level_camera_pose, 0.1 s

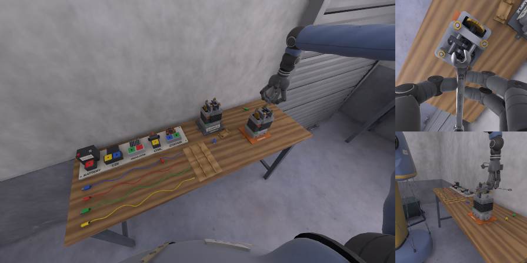R 452 561 763, -3 100 2, -79 -3 61, 10, tips 0 -17 158, 15 15 160, -15 15 159. Base. Head -4 47. Camera 800, 0 74 67, 100 0 0
R613640441497600502421497561010t500500500i500500500m500500500 B500500500 E500500

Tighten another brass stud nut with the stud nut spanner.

R623642437499600502443498582000t500506497i500496498m500494497 E501500
